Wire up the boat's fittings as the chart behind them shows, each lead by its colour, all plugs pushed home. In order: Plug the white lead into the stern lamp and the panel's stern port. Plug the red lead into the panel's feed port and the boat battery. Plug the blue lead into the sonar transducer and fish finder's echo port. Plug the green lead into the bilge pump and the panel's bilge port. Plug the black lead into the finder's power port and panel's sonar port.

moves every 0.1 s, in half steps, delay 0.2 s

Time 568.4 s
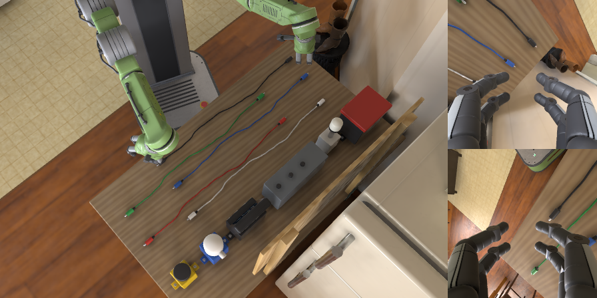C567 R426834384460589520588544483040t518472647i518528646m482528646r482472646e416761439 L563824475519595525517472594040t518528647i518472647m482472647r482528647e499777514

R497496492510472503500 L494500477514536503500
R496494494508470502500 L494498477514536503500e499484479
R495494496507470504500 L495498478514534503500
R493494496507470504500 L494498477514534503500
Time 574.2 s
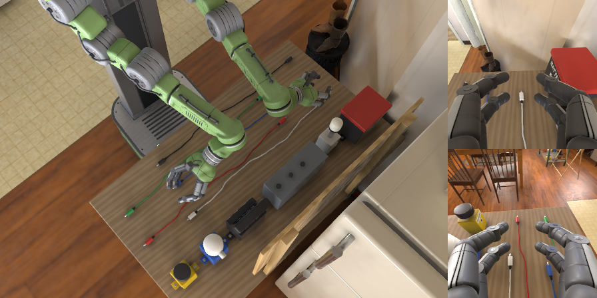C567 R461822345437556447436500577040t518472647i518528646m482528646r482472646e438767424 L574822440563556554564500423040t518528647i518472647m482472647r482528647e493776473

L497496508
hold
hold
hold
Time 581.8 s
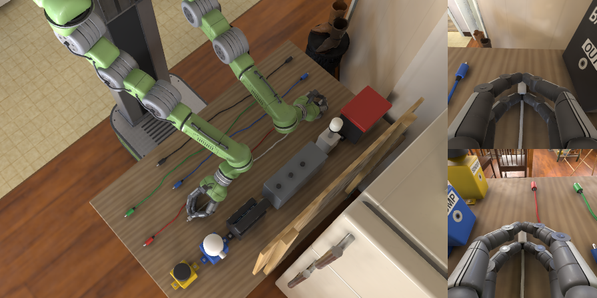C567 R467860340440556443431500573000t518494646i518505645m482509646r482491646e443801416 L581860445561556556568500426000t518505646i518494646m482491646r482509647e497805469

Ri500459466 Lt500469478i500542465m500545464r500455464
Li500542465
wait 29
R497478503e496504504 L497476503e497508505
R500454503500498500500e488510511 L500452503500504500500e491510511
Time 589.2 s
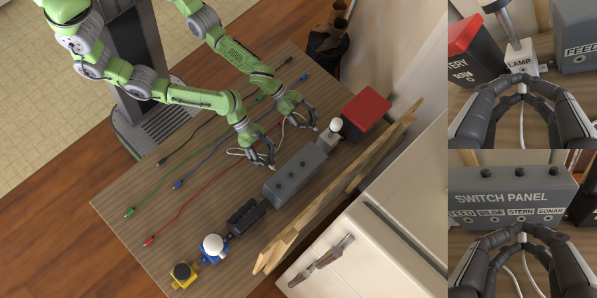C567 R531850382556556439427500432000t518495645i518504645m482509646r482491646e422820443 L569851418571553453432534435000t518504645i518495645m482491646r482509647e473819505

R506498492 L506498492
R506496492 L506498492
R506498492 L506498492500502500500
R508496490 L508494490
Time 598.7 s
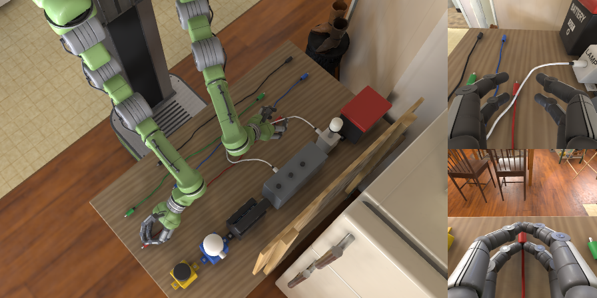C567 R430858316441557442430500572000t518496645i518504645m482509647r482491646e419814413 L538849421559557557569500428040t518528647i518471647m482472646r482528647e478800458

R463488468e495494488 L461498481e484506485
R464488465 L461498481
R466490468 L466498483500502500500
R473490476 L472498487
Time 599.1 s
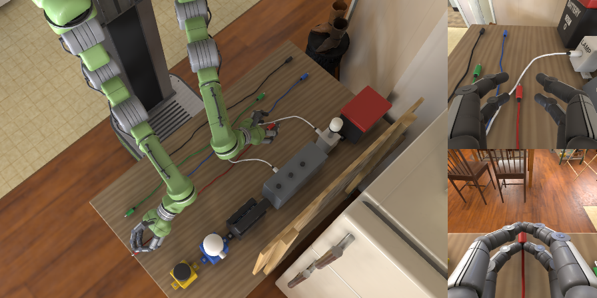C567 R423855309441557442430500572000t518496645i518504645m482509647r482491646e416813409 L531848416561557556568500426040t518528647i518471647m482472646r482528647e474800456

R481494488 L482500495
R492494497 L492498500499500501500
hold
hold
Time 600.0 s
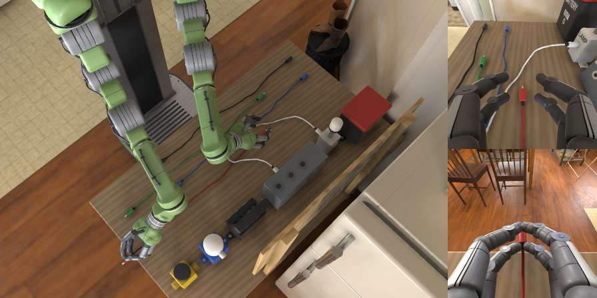C567 R416854303441557442430500572000t518496645i518504645m482509647r482491646e414812406 L524849413561557555567500426040t518528647i518471647m482472646r482528647e471799453

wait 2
Re500490497 L499504501499500501500t500494500i500506500m500505500r500494500
L497510497497498503500t500488500i500511500m500511500r500489500
L496512496494496505500t500487500i500512500m500512500r500488500
L496514496495496507500t500494500i500512500m500512500r500489500
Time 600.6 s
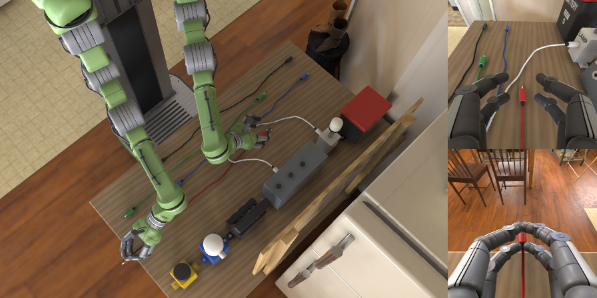C567 R417854303441557442430500571000t518496645i518504645m482509647r482491646e414811406 L525849413561557555567500426038t518526647i518473647m482473646r482527647e471799453

R500498503 L499518499t500495500i500506500m500505500r500494500
L501520501497500503500t500498499i500502499m500501499r500499499
L501522504t500492497i500508496m500508496r500491496
L501522507t500499500i500502500m500502500r500498500
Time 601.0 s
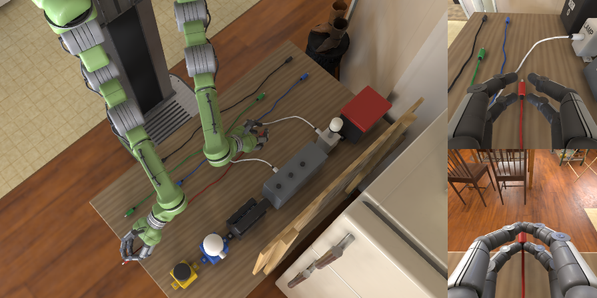C567 R417854303441557442430500571000t518496645i518504645m482509647r482491646e414811406 L524853411557561555569501427013t518515647i518486647m482486647r482514647e472799451

L503518506t500496498i500506498m500506498r500494498
L501516504t500491496i500514494m500513495r500487494
L501512504t500502501i500498501m500498501r500502501
L500508506m500495503
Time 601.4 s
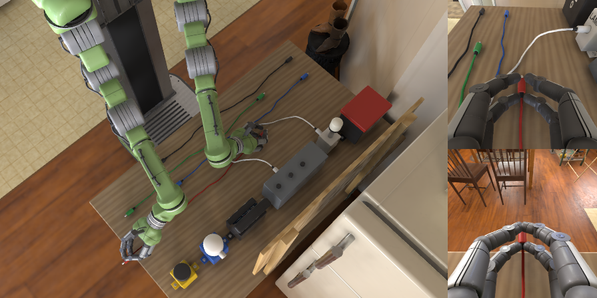C567 R417854303441557442430500571000t518496645i518504645m482509647r482491646e414811406 L524858411557562554569500427004t518510646i518490645m482490645r482510645e473802452

L502504509
L507502510
L508500512
L508500512
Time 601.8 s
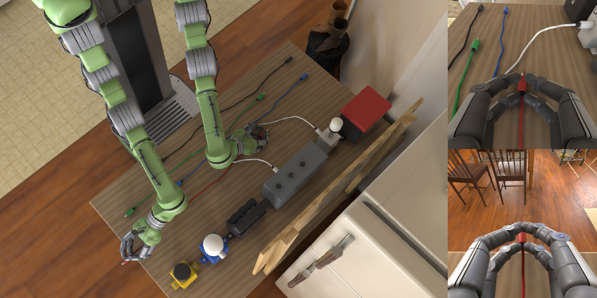C567 R417854303441557442430500572000t518496645i518504645m482509647r482491646e414811406 L525860412557562554569500427006t518511646i518489646m482489646r482511646e473803452

Lm500498501r500501501
L500500506
hold
hold
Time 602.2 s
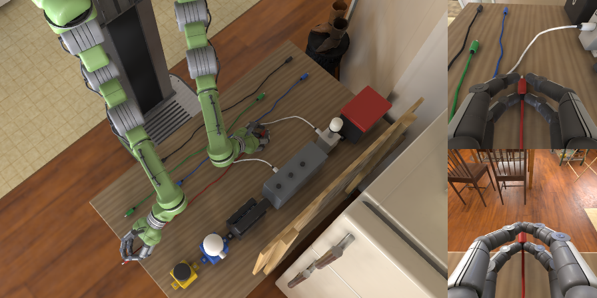C567 R416854303441557442430500572000t518496645i518504645m482509647r482491646e414811406 L526860413557562554569500427007t518512646i518488646m482489646r482511646e473804453

Lm500498501
Lr500501501
hold
Lt500497500i500502500m500502500r500498500
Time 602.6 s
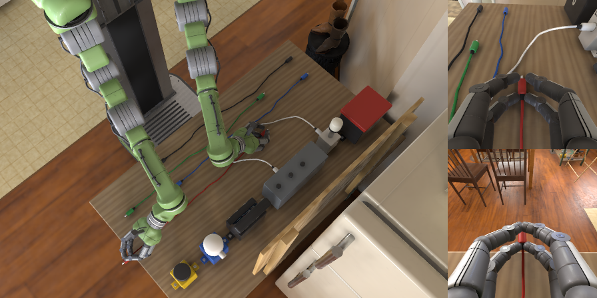C567 R417854303441557442430500571000t518496645i518504645m482509647r482491646e414811406 L526860413557562554569500427007t518512646i518488646m482489646r482511646e473804453

Lt500495500i500504500m500505500r500495500
hold
Lt500495500i500504500m500501499r500499499
Li500504500m500500499r500499499
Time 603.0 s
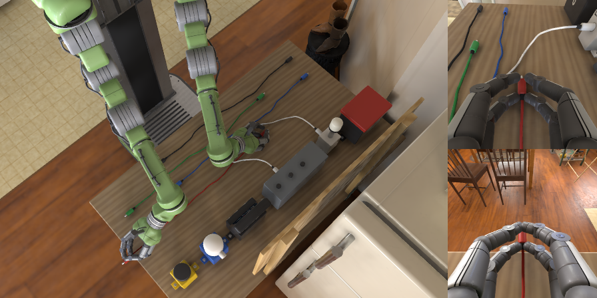C567 R416854303441557442430500572000t518496645i518504645m482509647r482491646e414811406 L526860413557562554569500427003t518509647i518490646m482489647r482511647e473804453

Lt500497499i500505498m500508497r500491497
Lt500487492i500520489m500523489r500476489
Lt500492495i500512493m500516493r500484493
Lt500491495i500514493m500517492r500482492
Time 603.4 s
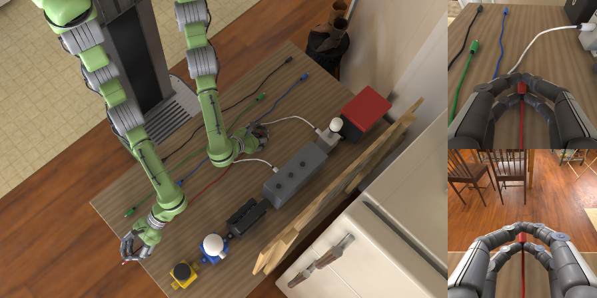C567 R417854303441557442430500571000t518496645i518504645m482509647r482491646e414811406 L526860413557562554569500427000t518506647i518493646m482490647r482509647e473804453

R500494503 L498498504t500479487i500530481m500534479r500466479
R501472504 L500480506t500469478i500542466m500546464r500454463
R508450506500496500500 L503460506m500546463
R534442520499486499500 L519444515504508499500r500454462
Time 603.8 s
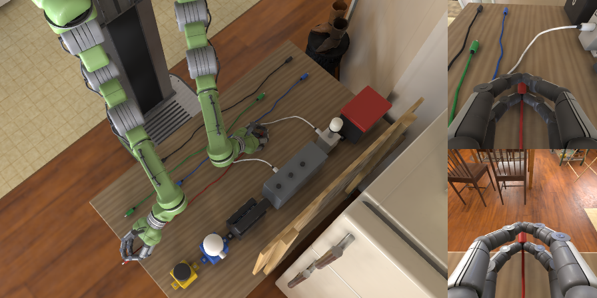C567 R417853303441557442430500571000t518496645i518504645m482509647r482491646e414810406 L526860413557562554569500427000t518505645i518494645m482491646r482509647e473804453

R562448536499476499500 L537438529507518499500
R582464547499468499500 L552448540510524499500
R591478553499466499500 L557462543513526499500
R592490554500466497500 L560474540514528498500
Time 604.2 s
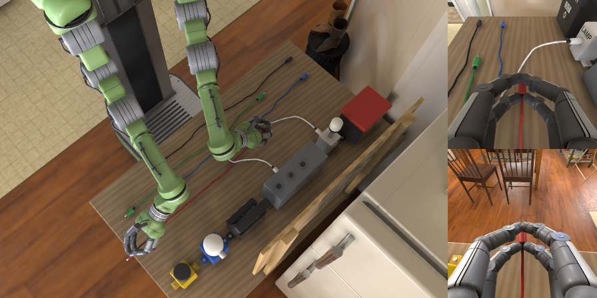C567 R424843306448557437423501564000t518496645i518504645m482509647r482491646e414810411 L530850415561560552564502423000t518504645i518495645m482491647r482509647e473803458

R592496554500466497500 L559480536514530498500
R590498556500466497500 L555484534514530498500
R589498557500468497500 L554486533514528498500
R589498560500470497500 L551486532513528499500
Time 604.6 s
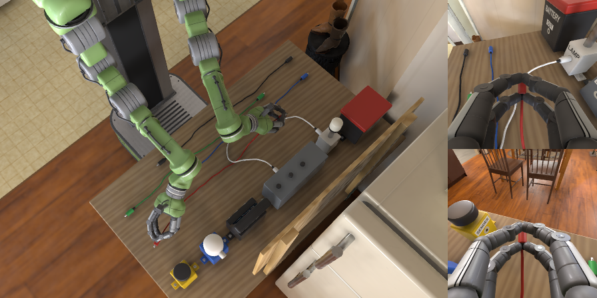C567 R446841319468558425408502540000t518496645i518504645m482509647r482491646e414814424 L544843424572555542544511411000t518504645i518495645m482491647r482509647e475810472

R587500561499470499500 L552488531513528499500
R584502564500470500500 L551490530511530498500
R584500564501470499500 L547492528511530498500
R584498567500470497500 L544494528513530499500
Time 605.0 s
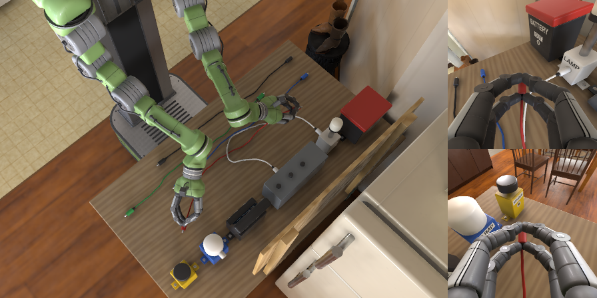C567 R463841330485558420402504521000t518496645i518504645m482509647r482491646e414815430 L554840429579552533527518406000t518504645i518495645m482491647r482509647e475814480

R581500567500472497500 L543494526514528498500
R580502568500472497500 L541496525514528498500
R578502569500472497500 L538496522511530498500
R578502572500472497500 L536498522511530498500
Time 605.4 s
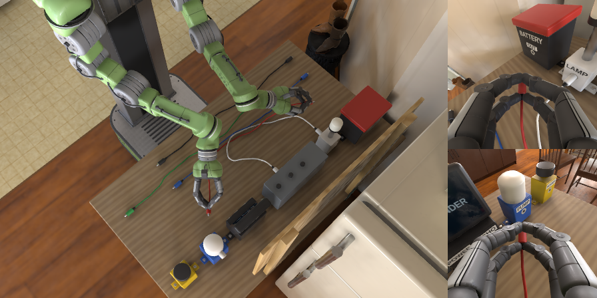C567 R482841344502558418400504500000t518496645i518504645m482509647r482491646e415817435 L564839435585549520507528404000t518504645i518495645m482491647r482509647e475818490

R577500573500474497500 L534498523513528499500
R575500575500474497500 L533500522513528499500
R574502573500474497500 L530502521513530499500
R573502575501472499500 L527504521513530499500
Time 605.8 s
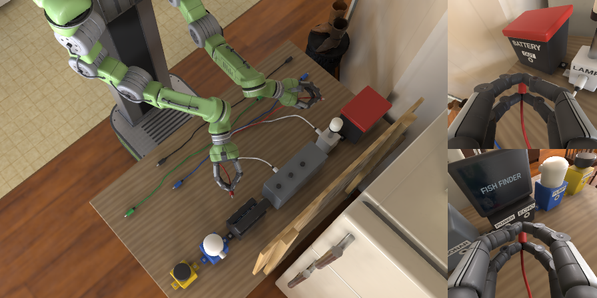C567 R499841359519558421402506481000t518496645i518504645m482509647r482491646e417817440 L573839439588548506487536408000t518504645i518495645m482491647r482509647e474821498

R572500577501472499500 L527504521513530499500
R570502577500474497500 L526506520513528499500
R571504579500474497500 L523506520511528498500
R570502577500474497500e522490515 L520508519511530498500
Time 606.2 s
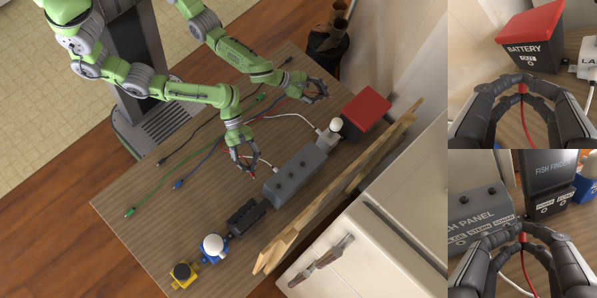C567 R516842376535558426408507462000t518496645i518504645m482509647r482491646e421817444 L579840443587548492467545417000t518504645i518495645m482491647r482509647e473822504

R568504579500474497500 L520512519513530499500
R568506579500474497500 L522514518511528501500
R570512575501476499500 L522520512511528501500
R565518552501480499500 L525526501510522499500
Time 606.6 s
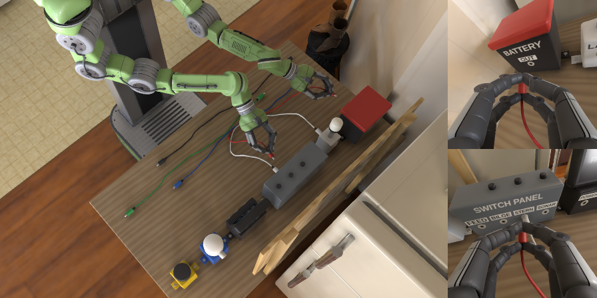C567 R531843393549557433416508446000t518496645i518504645m482509647r482491646e425816447 L584842446585548478451552430000t518504645i518495645m482491647r482509647e472821509

R555526528501484499500 L528532489507516499500
R538526503501490499500 L524530481
R522522486 L514522482
R508512485 L505510490
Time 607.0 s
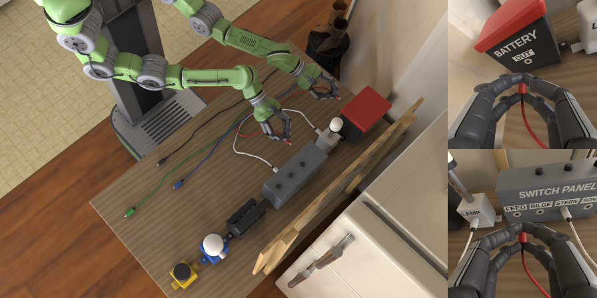C567 R546847405558557441425508434000t518496645i518504645m482509647r482491646e432815449 L590848447580551468441557443000t518504645i518495645m482491647r482509647e476821509

hold
L496498501
hold
hold
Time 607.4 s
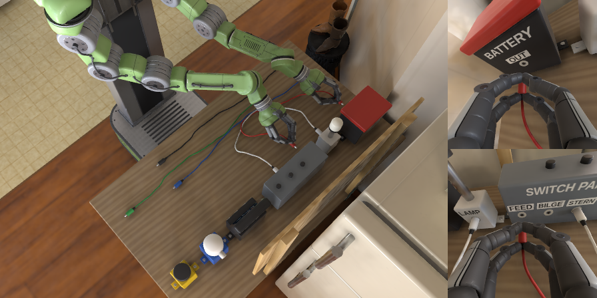C567 R549850403559557443426509433000t518496645i518504645m482509647r482491646e435814448 L593851444580551467440557444000t518504645i518495645m482491647r482509647e478821508

hold
R497500497 L497498497
R495500497
L496498498
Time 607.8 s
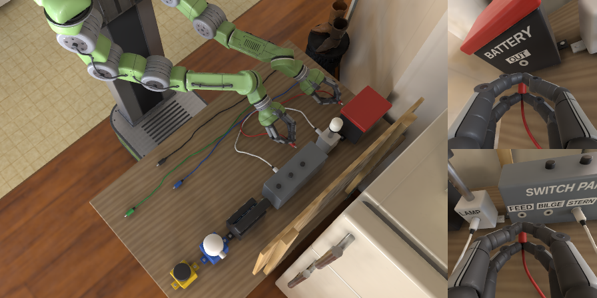C567 R549850403559557443426509433000t518496645i518504645m482509647r482491646e435814448 L593851444580551467440557443000t518504645i518495645m482491647r482509647e478822508

hold
hold
hold
R505498493 L503496492
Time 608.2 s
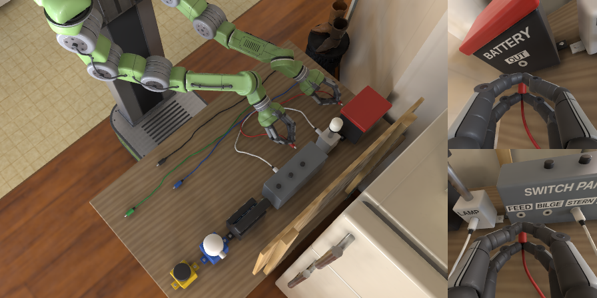C567 R549850403559557443426509433000t518496645i518504645m482509647r482491646e435814448 L592851444580551467440557443000t518504645i518495645m482491647r482509647e478822507

R512496486 L511496485500502500500
R515496484499498499500 L515496481
R512498486 L514498482
R509498489 L508498485
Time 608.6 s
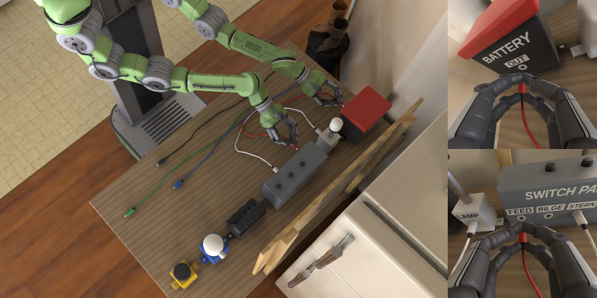C567 R551850401559557443426509433000t518496645i518504645m482509647r482491646e437814447 L594851442579551467440557444000t518504645i518495645m482491647r482509647e480821506

R508496490 L506498489
R505496490 L506496492
R505498490 L506498492
R506498492 L506498492
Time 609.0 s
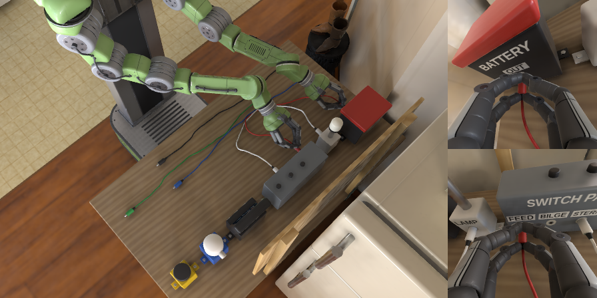C567 R554850398560556443427509432000t518496645i518504645m482509647r482491646e439812446 L597851438579551467440557444000t518504645i518495645m482491647r482509647e483820503

R508496490 L506496489
R509494489 L508494488
R512494486 L511494485
R512496484 L512496484m500546463
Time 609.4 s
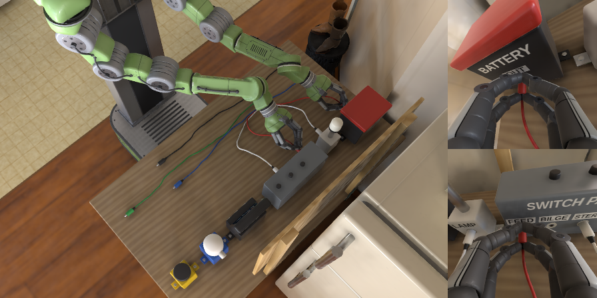C567 R555850397560557443427509432000t518496645i518504645m482509647r482491646e441811445 L598851438579551467440557444000t518504645i518495645m482491647r482509647e485820502

R514494485 L514496482
R511494488 L514494485
hold
hold
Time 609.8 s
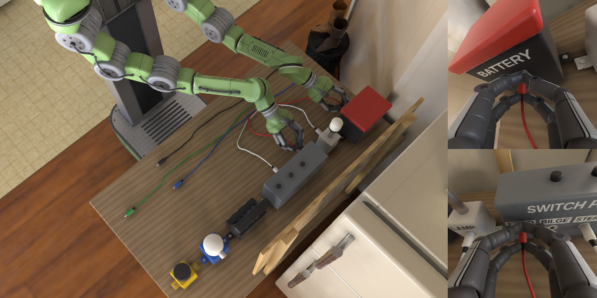C567 R555850396559557443427509432000t518496645i518504645m482509647r482491646e443810444 L599851437579552467440557444000t518504645i518495645m482491647r482509647e487819501

R506496492t500526483i500463472m500459469r500541470 L506496492t500474482i500537471m500542468r500458468
R503498495t500508493i500484489m500479486r500520487 L503498495t500493493i500516488m500521486r500479486
R502498496t500485500i500512500m500508498r500492498 L502498496t500515500i500488500m500492498r500508498
R500498497t500477502i500523502m500519501r500481501 L500498497t500523502i500477502m500481500r500519500
R497496500m500522502r500478502 Lm500479502r500522502
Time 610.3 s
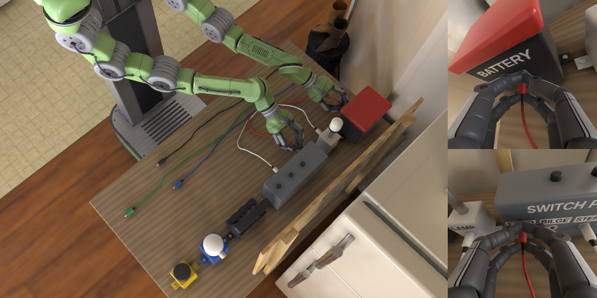C567 R555850396559557443427509432000t518495645i518505645m482509646r482491646e442810444 L599851436579552467440557444000t518505645i518495645m482491646r482509646e486819501

R491494505i500515502r500484502 L494492503t500516503i500483503
R484478512t500494501i500508501m500505500r500495500 L484476509t500510502i500487502m500495501r500506501
R472464514500504500500t500499500i500503500 L474462518499496499500i500491501r500501500
R449458500501514501500 L473452530494486500500t501500500i500498500r500499500
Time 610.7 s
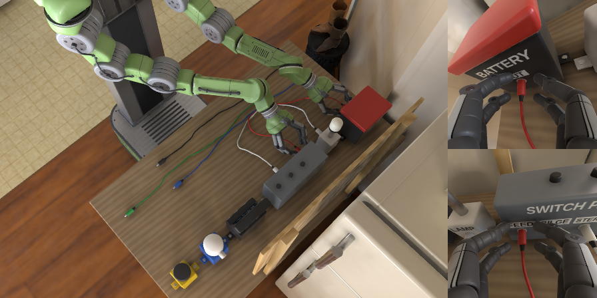C567 R555850396560556443427509432036t518473647i518525646m482528647r482472647e442811444 L599851436579551466440557444034t518526646i518476646m482472647r482528647e486820502

R429462478501526501500m500499500r500501500 L478450536489474499500t500497500i500502500
R422474458501534501500 L487460533486468499500i500503500r500499500
R425488446500536503500 L494474529486466499500
R425496444500538503500 L499482528486464499500
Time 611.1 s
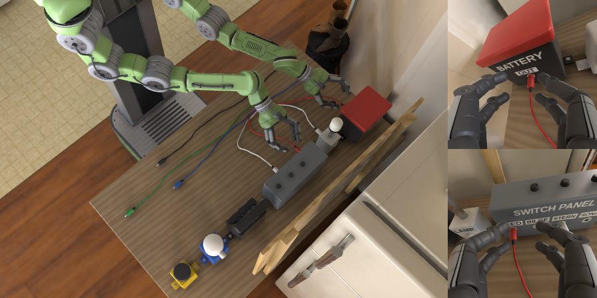C567 R544842394552557437419509442040t518472647i518528646m482529647r482471646e434812446 L594841443583549474448554434043t518529647i518470647m482471647r482529647e480819505

R423500448500538503500 L496484528485464498500
R420500450500538503500 L491484529485464498500
R419498455500538503500 L487488530484464501500
R417500459500538503500 L484492527484464501500
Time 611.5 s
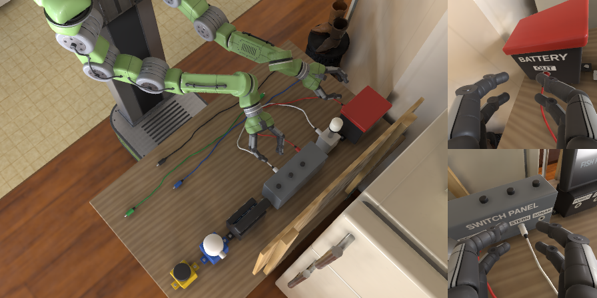C567 R530841384536558427408508462040t518472647i518528646m482528647r482472646e432812445 L594838449588547488465547419040t518528647i518472647m482472647r482529647e479820504

R419502460500538503500 L483496529486466499500
R420502465500538503500 L482496527486466499500
R419502470501538504500 L482496527486464499500
R419502473501538504500 L476500527486464499500
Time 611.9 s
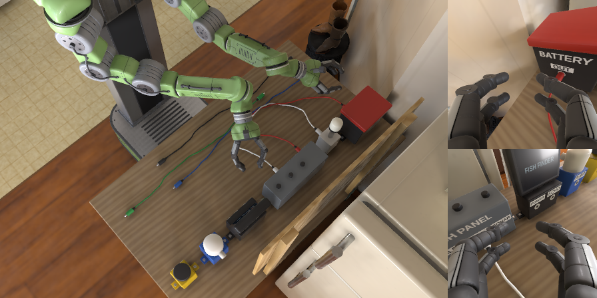C567 R513841375514558420401507487040t518472647i518528646m482528647r482472646e429813443 L591837456589546506487536408040t518528647i518472647m482472647r482528647e479820503

R418502477500538503500 L472502525486466499500
R419502482500538503500 L469504525484466501500
R420502486500538503500 L468504524484464501500
R421504490501538504500 L466506522486464499500
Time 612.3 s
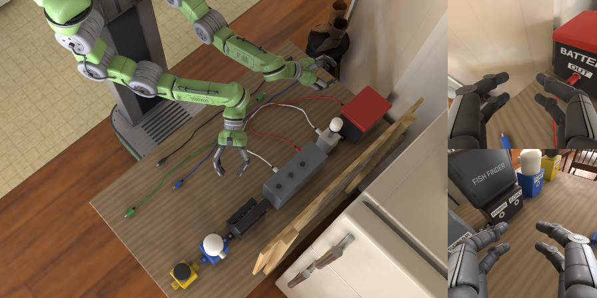C567 R496842369492559420401505513040t518472647i518528646m482528647r482472646e427813441 L587837462585547523511526404040t518528647i518472647m482472647r482528647e479820501

R421504493501538504500 L464508519486466499500
R425504497500538503500e496484490 L459510518484466501500e502500493
R426502502500538503500 L458512516484464501500
R427504506501538504500 L457514515486464499500
